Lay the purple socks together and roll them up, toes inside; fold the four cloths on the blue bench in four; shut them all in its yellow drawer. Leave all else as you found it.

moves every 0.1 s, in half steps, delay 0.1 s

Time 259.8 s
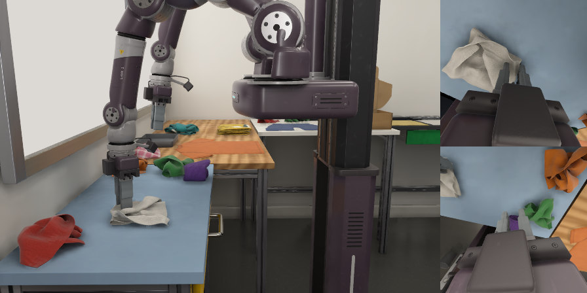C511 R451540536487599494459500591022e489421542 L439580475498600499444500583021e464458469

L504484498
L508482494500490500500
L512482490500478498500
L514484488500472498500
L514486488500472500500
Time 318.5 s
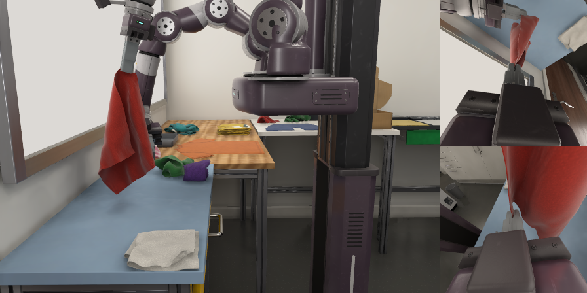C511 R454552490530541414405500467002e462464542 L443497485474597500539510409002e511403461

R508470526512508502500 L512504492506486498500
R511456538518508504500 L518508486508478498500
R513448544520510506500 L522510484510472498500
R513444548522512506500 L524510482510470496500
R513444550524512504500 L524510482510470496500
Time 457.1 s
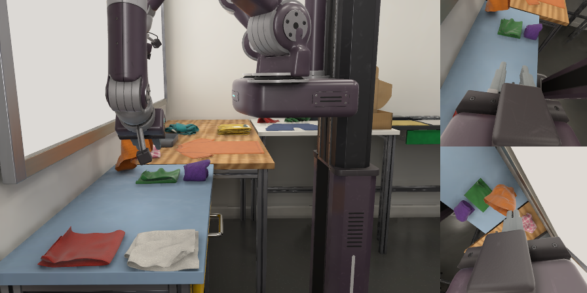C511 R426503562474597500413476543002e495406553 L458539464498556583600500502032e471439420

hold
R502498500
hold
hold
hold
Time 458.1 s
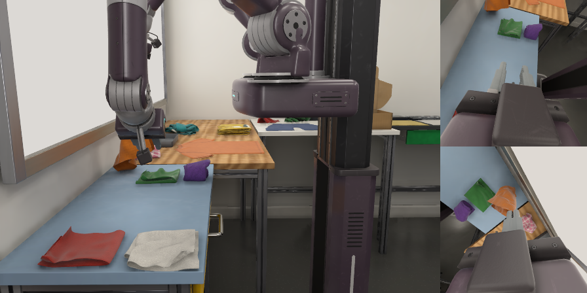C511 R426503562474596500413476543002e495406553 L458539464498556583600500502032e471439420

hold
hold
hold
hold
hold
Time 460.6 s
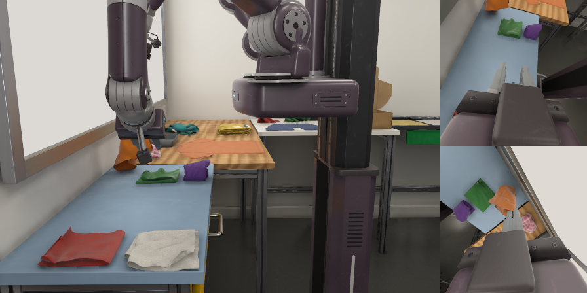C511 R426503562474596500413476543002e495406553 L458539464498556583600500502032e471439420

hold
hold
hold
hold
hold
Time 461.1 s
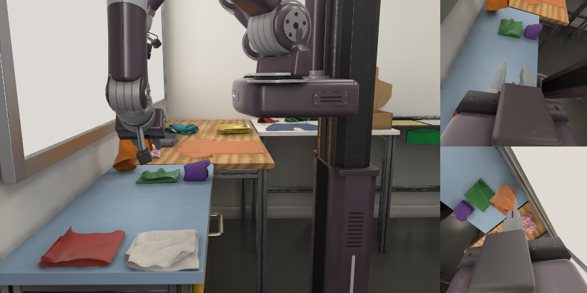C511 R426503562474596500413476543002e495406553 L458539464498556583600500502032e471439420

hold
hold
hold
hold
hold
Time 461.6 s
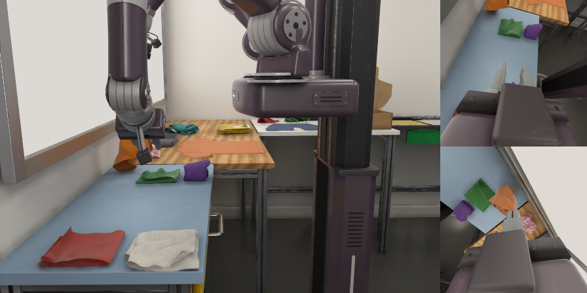C511 R426503562474596500413476543002e495406553 L458539464498556583600500502032e471439420

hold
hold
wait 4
R500482496498508502500
R500464490496518504500
R500450482494524504500
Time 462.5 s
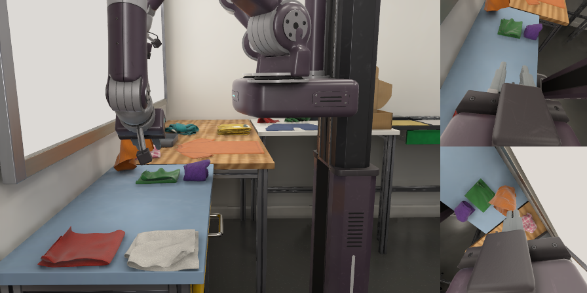C511 R425501561473596501415476547002e498404552 L458539464498556583600500502032e471439420

R500448474492528502500
R499456466490532502500
R501470460490534502500
R503484454490532502500
R505494450490530500500
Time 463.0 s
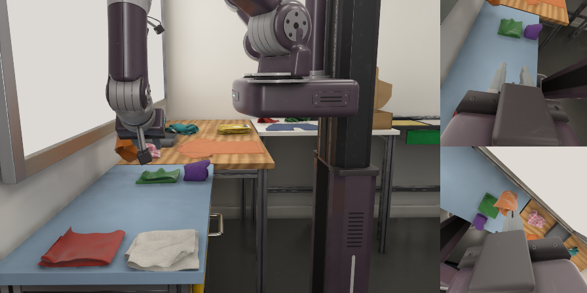C511 R425491554471596501431478569002e503402548 L458539464498556583600500502032e471439420

R507496446490532500500
R507496446490532500500
R509496446488530500500
R509496448488530500500
R509498448490532500500
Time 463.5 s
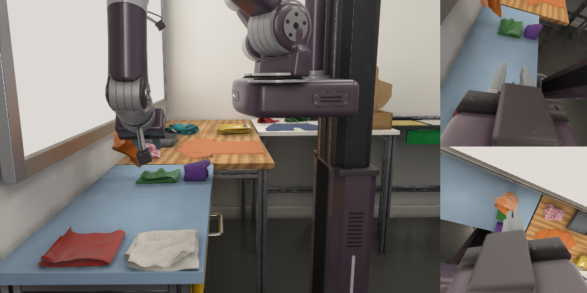C511 R427490537471596501457486589002e504401543 L458539464498556583600500502032e471439420

R511500450490532500500
R519502452490532500500
R529504454490532500500
R539506457490532498500
R547508461490532498500
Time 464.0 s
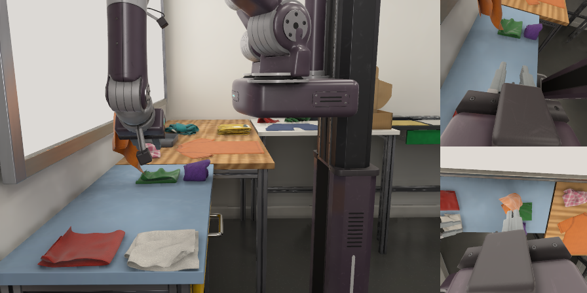C511 R431491524471596502486494599002e507401538 L458539464499555583600500502032e471439420

R549510463490532498500
R549510463490532498500
R549512463490532496500
R549512465490530496500
R540508471490524498500
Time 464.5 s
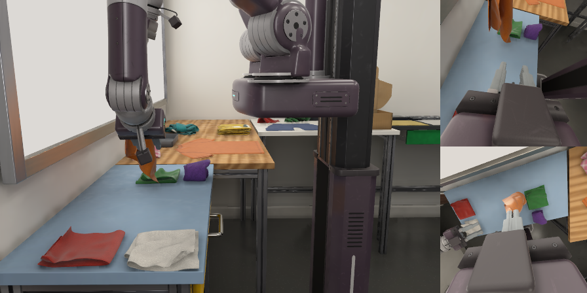C511 R444494513473596502516503599002e512399536 L458539464499555583600500502032e471439420

R528504482494516498500
R516502492496508498500
hold
hold
hold
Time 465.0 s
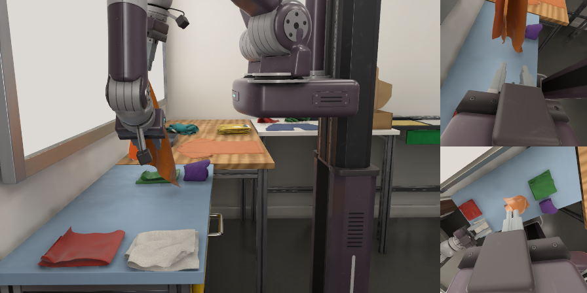C511 R449495509474597500526507596002e514399536 L458539464498555583600500502032e471439420

hold
hold
hold
hold
hold
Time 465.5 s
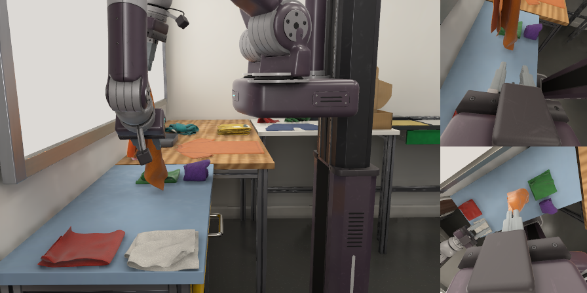C511 R449495509474597500526507596002e514399536 L458539464498555583600500502032e471439420

hold
hold
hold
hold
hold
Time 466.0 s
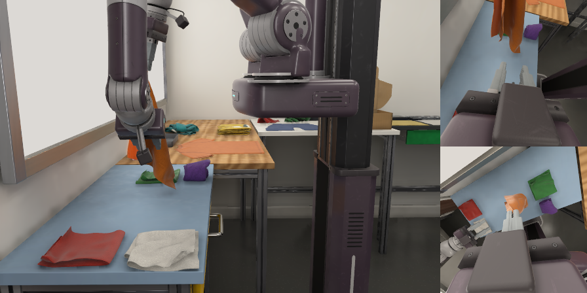C511 R449495509474597500526507596002e514399536 L458539464498555583600500502032e471439420

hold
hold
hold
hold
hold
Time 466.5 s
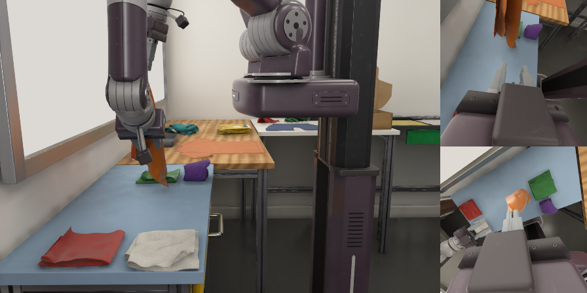C511 R449495509474597500526507596002e514399536 L458539464498555583600500502032e471439420

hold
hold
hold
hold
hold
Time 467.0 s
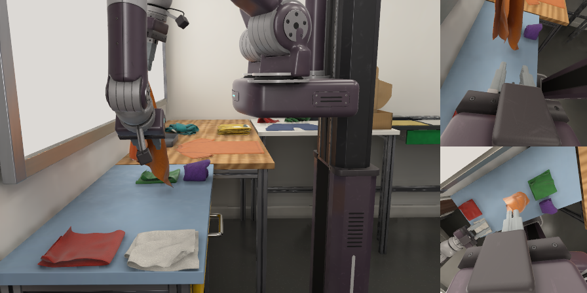C511 R449495509474597500526507596002e514399536 L458539464498555583600500502032e471439420

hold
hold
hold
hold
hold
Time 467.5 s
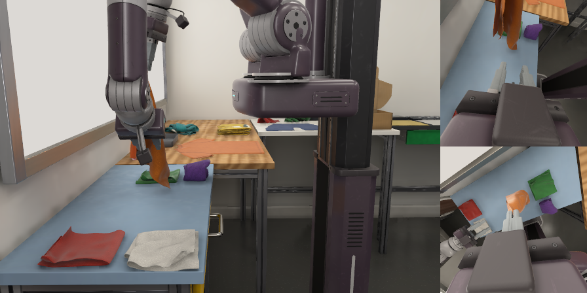C511 R449495509474597500526507596002e514399536 L458539464498555583600500502032e471439420

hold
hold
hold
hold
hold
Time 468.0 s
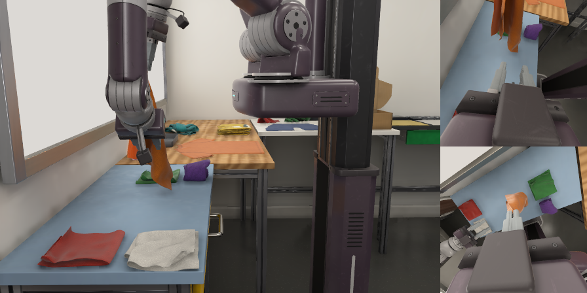C511 R449495509474597500526507596002e514399536 L458539464498555583600500502032e471439420

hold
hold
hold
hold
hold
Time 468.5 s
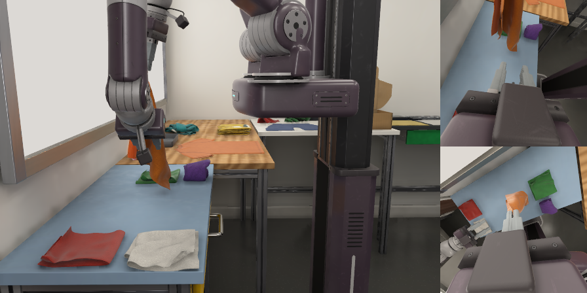C511 R449495509474597500526507596002e514399536 L458539464498555583600500502032e471439420

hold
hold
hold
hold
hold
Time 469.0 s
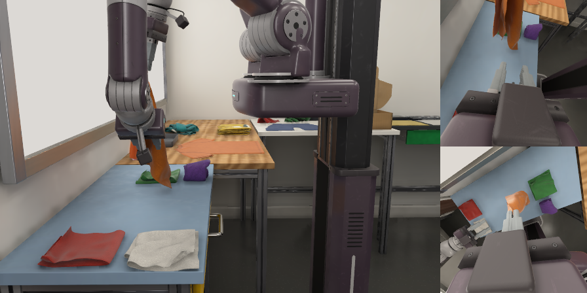C511 R449495509474597500526507596002e514399536 L458539464498555583600500502032e471439420

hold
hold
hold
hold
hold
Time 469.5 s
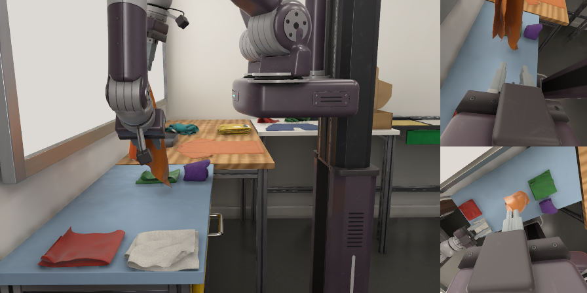C511 R449495509474597500526507596002e514399536 L458539464498555583600500502032e471439420

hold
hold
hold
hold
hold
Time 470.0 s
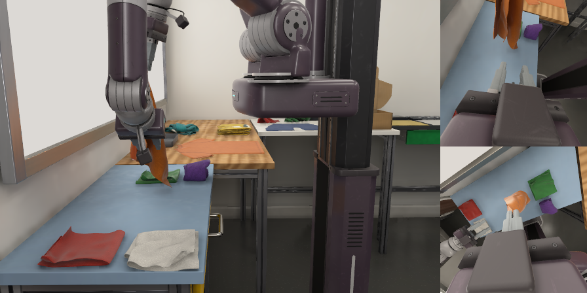C511 R449495509474597500526507596002e514399536 L458539464498555583600500502032e471439420

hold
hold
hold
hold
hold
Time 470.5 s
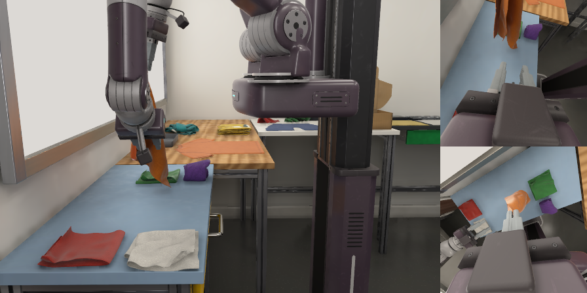C511 R449495509474597500526507596002e514399536 L458539464498555583600500502032e471439420

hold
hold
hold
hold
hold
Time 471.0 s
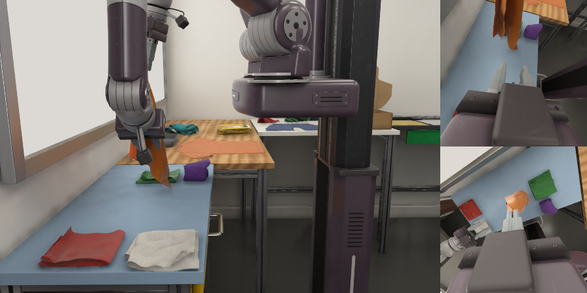C511 R449495509474597500526507596002e514399536 L458539464498555583600500502032e471439420

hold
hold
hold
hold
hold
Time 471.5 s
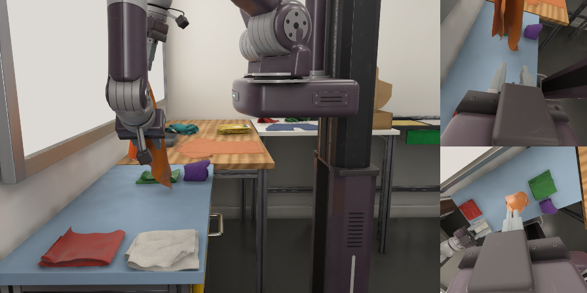C511 R449495509474597500526507596002e514399536 L458539464498555583600500502032e471439420

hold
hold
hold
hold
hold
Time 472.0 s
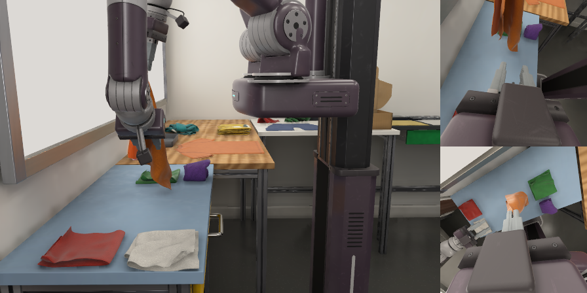C511 R449495509474597500526507596002e514399536 L458539464498555583600500502032e471439420

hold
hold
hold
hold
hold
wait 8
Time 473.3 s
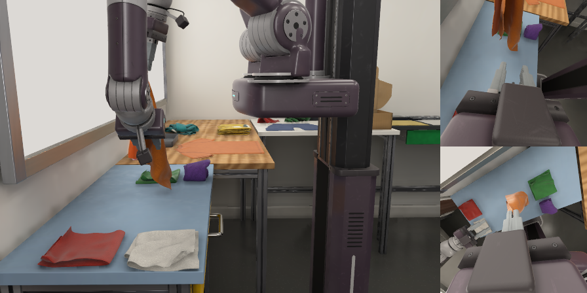C511 R449495509474597500526507596002e514399536 L458539464498555583600500502032e471439420

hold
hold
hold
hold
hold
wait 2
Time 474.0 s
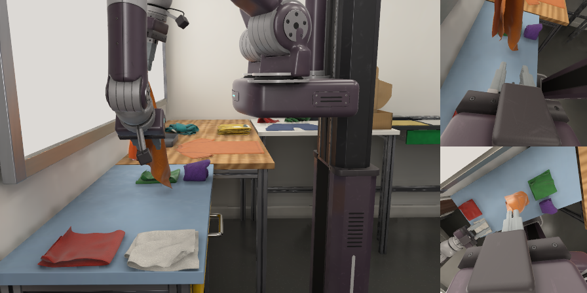C511 R449495509474597500526507596002e514399536 L458539464498555583600500502032e471439420

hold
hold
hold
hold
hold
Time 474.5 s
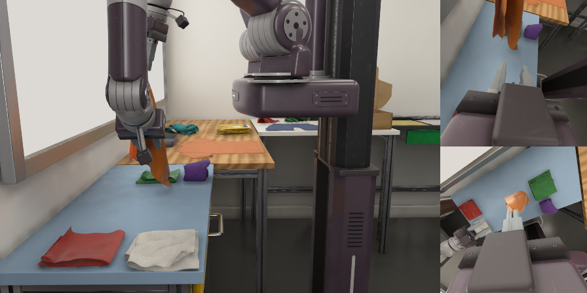C511 R449495509474597500526507596002e514399536 L458539464498555583600500502032e471439420

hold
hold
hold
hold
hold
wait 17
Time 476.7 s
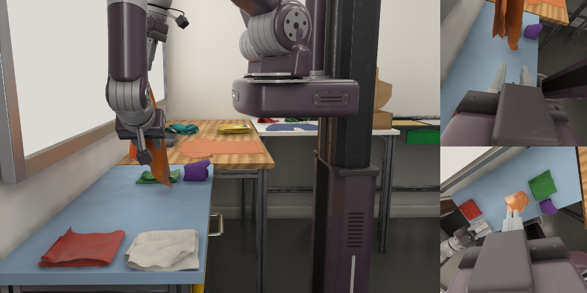C511 R449495509474597500526507596002e514399536 L458539464498555583600500502032e471439420

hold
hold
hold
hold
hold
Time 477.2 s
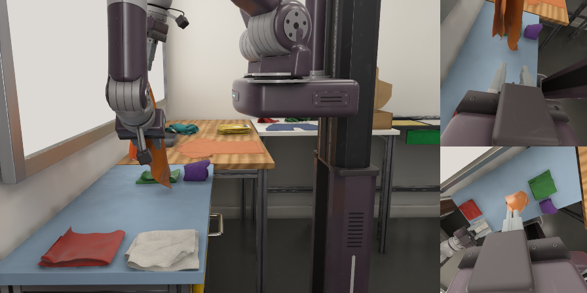C511 R449495509474597500526507596002e514399536 L458539464498555583600500502032e471439420

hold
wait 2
R504498502502498500500 L498500506500502500494
R506498502502496500500 L496504510502504500500
R506500502502492500500 L494506514504504500500
R508500502502490500500 L490506516504506500500
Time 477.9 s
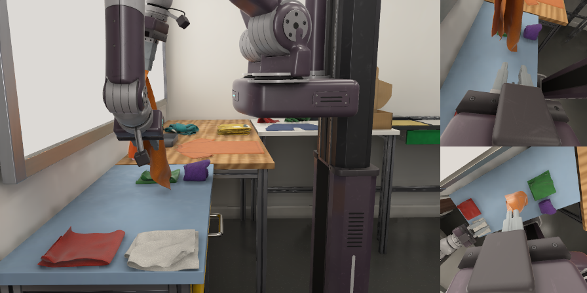C511 R450495509474597501523505597002e514399536 L457540465501554584600499500026e469441422

R510500502502488500500 L490506518504506500500
R510500502502490500500 L490506518504506500500
R508500502502490500500 L490506518504506500500
R508498502502490500500 L488506518504508500497
R508498502504488500500 L488506518504508502500
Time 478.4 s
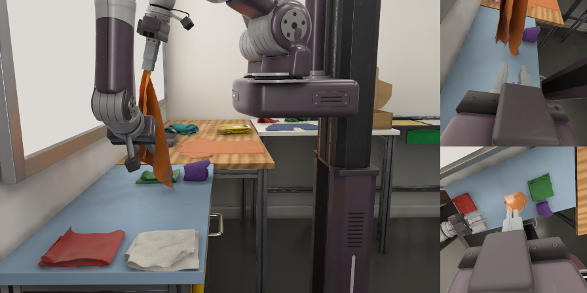C511 R451495509474597500514503599002e515399536 L454542470506551586600499494026e466445424

R510500502504488500500 L490506518504506502500
R510500502502490500500 L490506516504506500500
R508500502502490500500 L490506516504506500500
R508500502502490500500 L490506518504506500500
R508500502502488500500 L490508518504506500500
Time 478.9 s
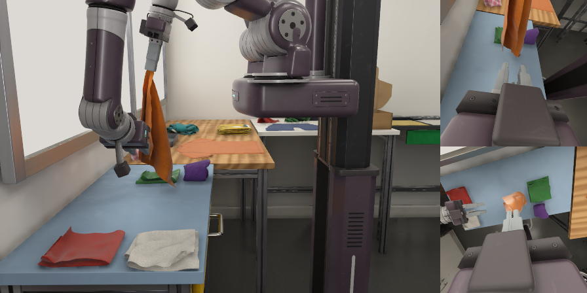C511 R453496509474597501504500600002e516398536 L451544474512548587599500487023e462450428

R510500502504488500500 L490506516504506500500
R510500502504490500500 L490506516504506500500
R508500502502492500500 L492504514504504500500
R506498502500494500500 L496502510
hold
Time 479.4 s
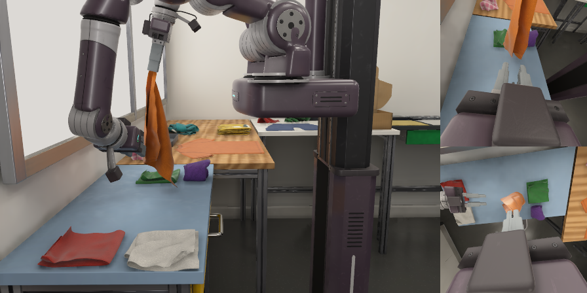C511 R455496509474597501494498600002e517398537 L448546478517544588598500481023e459455432

L500500502500500502500
hold
R502500500
hold
hold
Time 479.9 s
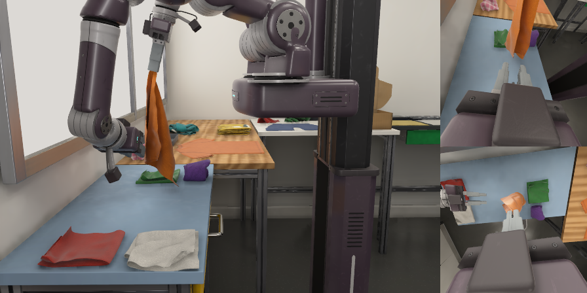C511 R455496509474597500494498600002e517398537 L448546478517544588598500481023e459455432

hold
L502498500
R502498502
hold
hold
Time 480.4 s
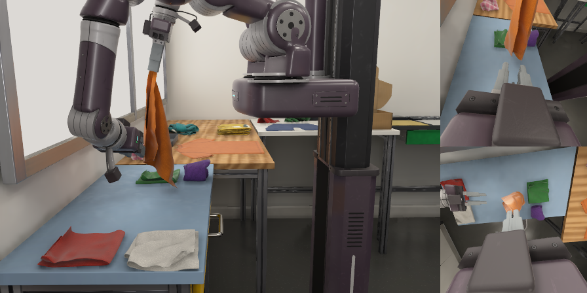C511 R455496509474597500494498600002e517398537 L448546478516544588598500481023e459455432

hold
hold
hold
hold
hold
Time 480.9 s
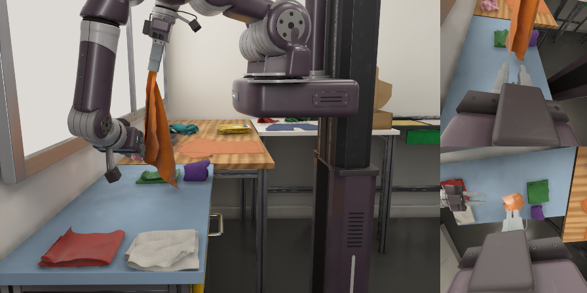C511 R455496509474597500494498600002e517398537 L448546478516544588598500481023e459455432

hold
hold
hold
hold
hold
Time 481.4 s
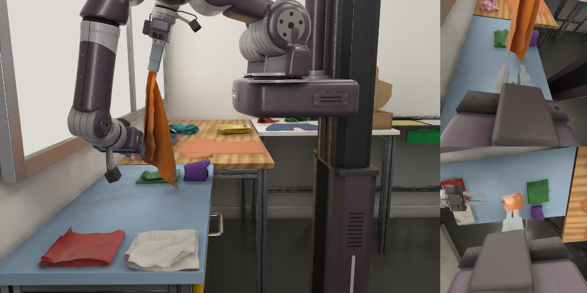C511 R455496509474597500494498600002e517398537 L448546478516544588598500481023e459455432

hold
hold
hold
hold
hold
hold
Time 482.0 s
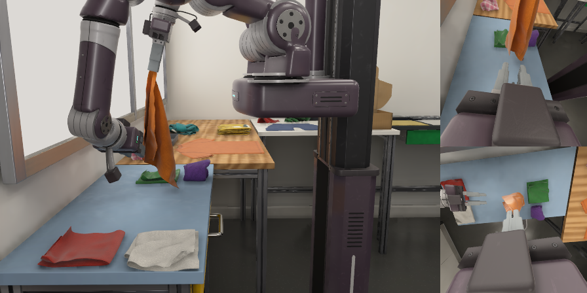C511 R455496509474597500494498600002e517398537 L448546478516544588598500481023e459455432

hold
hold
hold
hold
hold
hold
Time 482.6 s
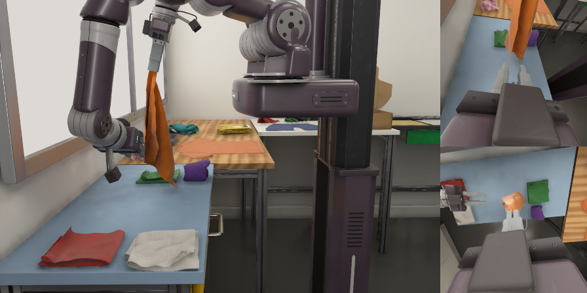C511 R455496509474597500494498600002e517398537 L448546478516544588598500481023e459455432

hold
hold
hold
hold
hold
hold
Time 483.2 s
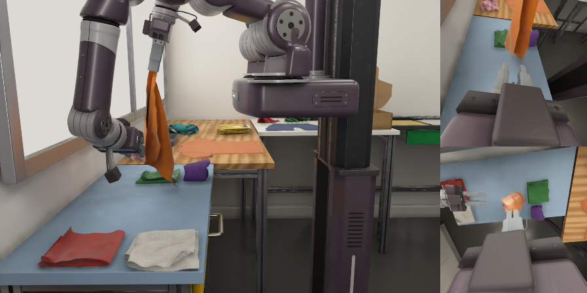C511 R455496509474597500494498600002e517398537 L448546478516544588598500481023e459455432

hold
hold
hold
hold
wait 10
L504500510502496500503
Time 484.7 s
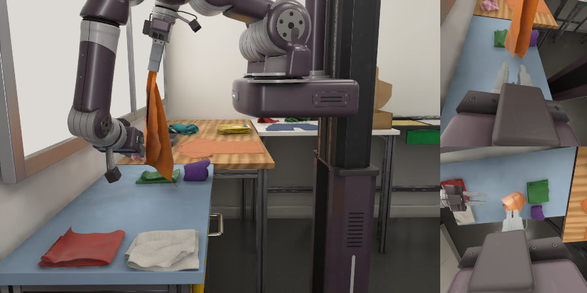C511 R455496509474597500494498600002e517398537 L448546478516544588598500481023e459455432

L506504518502492498500
L506508526502490498500
L506510530502486500500
L507510534502486500500
L507508534500486500500
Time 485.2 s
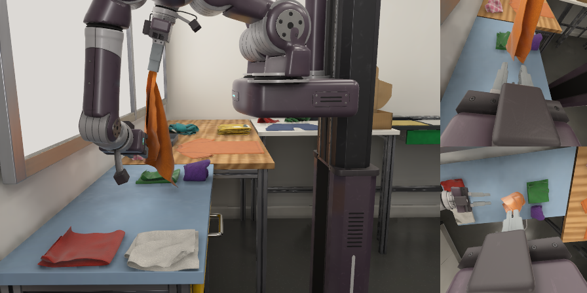C511 R455496509474597500494498600002e517398537 L449549484509542590600499490026e458457435

L504510532500488500500
L504510532500492500500
L502510532500494500500
L502510532500494500500
L502508526500494502500
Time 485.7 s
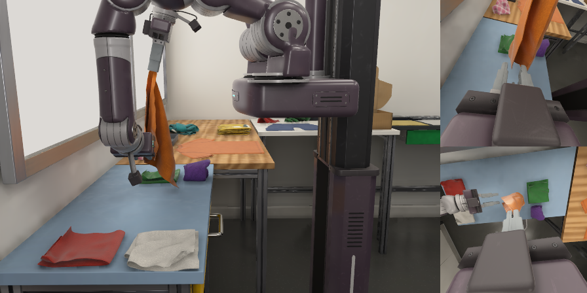C511 R455496509474597500494498600002e517398537 L449552493502542591600499499026e457460441

L502504518
L504500508500498500500
hold
hold
hold
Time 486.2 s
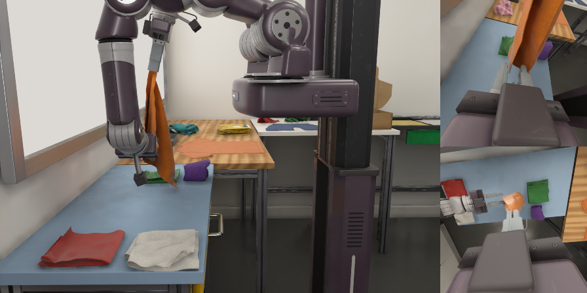C511 R455496509474597500494498600002e517398537 L449553496499542591600500501026e457460443

hold
hold
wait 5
L500500504500500500494
L500502504500498502500
L500504504500498502494
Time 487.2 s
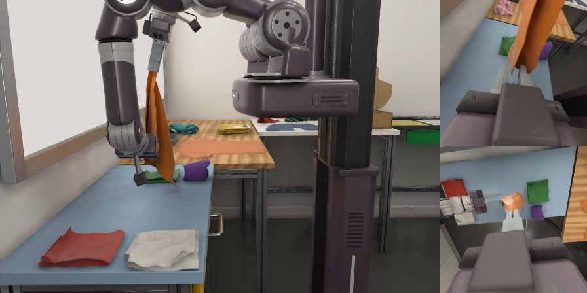C511 R455496509474597500494498600002e517398537 L449553497499542591600500501020e456461444

L500502504
L500500504498500500495
hold
L502498500500500500497
hold
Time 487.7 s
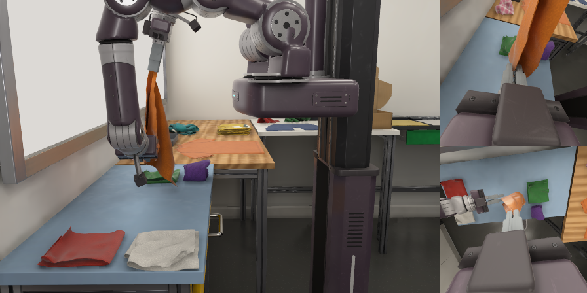C511 R455496509474597500494498600002e517398537 L449554497498543590600500502002e456461444

L502498500500500500497
hold
hold
L502500502500500502504
hold
